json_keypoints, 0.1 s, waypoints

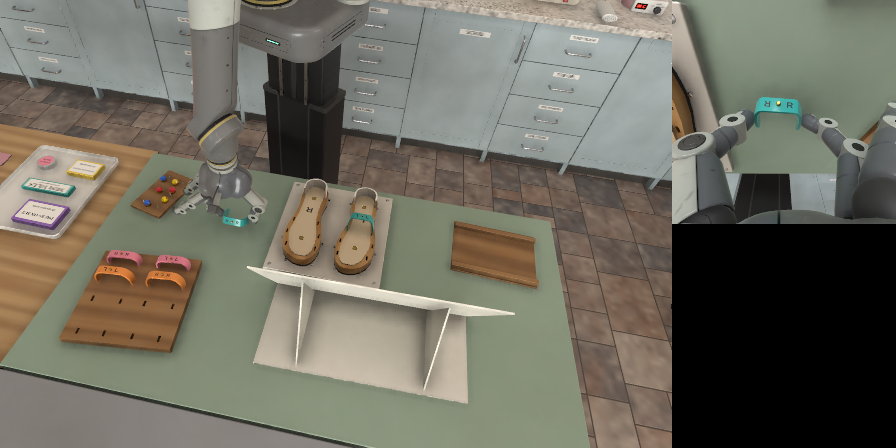R 393 118 53, -11 -9 -99, 35 -93 4, 58, tips 0 -49 176, 30 122 159, 0 32 177, -30 120 160. Base. Camera 919 664 847, -59 -30 -75, -51 86 6
{"arm": {"points": [405.6, 128.5, 172.1, 379.1, 154.4, 51.5, 406.7, 81.9, 54.9], "thumb": [0.0, -49.4, 175.7], "index": [30.3, 122.1, 159.4], "middle": [0.0, 31.6, 177.4], "ring": [-30.3, 120.5, 159.8]}, "base": [0.0, 0.0, 0.000]}

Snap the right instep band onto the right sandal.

{"arm": {"points": [375.7, 114.1, 179.1, 387.5, 145.6, 59.8, 409.3, 87.5, 62.8], "thumb": [0.0, -45.2, 175.6], "index": [30.3, 125.1, 156.8], "middle": [0.0, 26.6, 176.4], "ring": [-30.3, 120.2, 160.0]}, "base": [-0.3, 0.0, 0.002]}
